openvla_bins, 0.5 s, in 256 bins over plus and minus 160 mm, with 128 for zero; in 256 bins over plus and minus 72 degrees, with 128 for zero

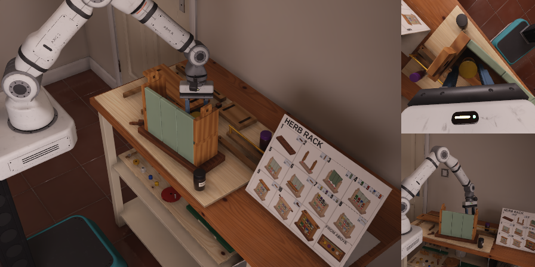R -13 -61 1782, 0 88 47, -100 -1 1, 47. Base. Camera 1310, 0 -76 -65

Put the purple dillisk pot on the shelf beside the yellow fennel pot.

168 101 138 128 111 116 109 128 128 128
